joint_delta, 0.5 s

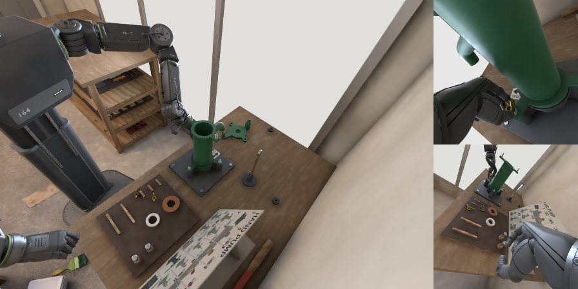R joints 103 79 -124 116 97 -35 -22, 442 -281 204, 0 0 -100, 64 77 0, 10, tips 14 23 91, 14 55 92, 6 37 62, -8 34 56, -18 33 50. L joints 83 54 -121 103 29 -60 111, 526 300 97, 4 -1 -100, -87 -49 -3, 6, tips 12 -29 105, 20 -48 106, 4 -48 105, -9 -36 47, -18 -35 43. Torso joints 800. Base. Camera 828 -252 839, -22 60 -77, 90 43 7

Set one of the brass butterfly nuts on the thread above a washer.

R500501500500500500499500t500500500i500500500m500500500r500500500l500500500 L493495501496495500505494t500498499i499501500m500500500r500500500l500500500 B500500500
